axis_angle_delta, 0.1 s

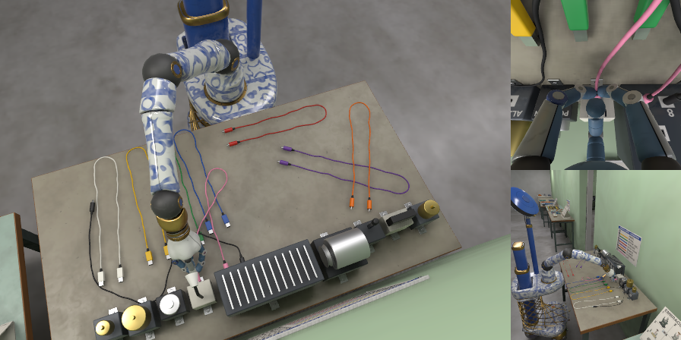R 675 -278 41, 54 1 -84, 41 87 28, 10, tips 0 -8 142, 9 6 146, 18 -10 95. Base. Camera 858 -187 1086, -37 15 -92, 33 94 2

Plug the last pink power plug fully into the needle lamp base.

position: 0.1 0.0 0.0; rotation: -0.11 -0.99 0.12 0.1; gripper: 0.6; thumb: 0.0 1.3 -1.0; index: -1.6 -1.1 -1.1; middle: 0.0 0.0 0.0
base: 0.0 0.0 0.0
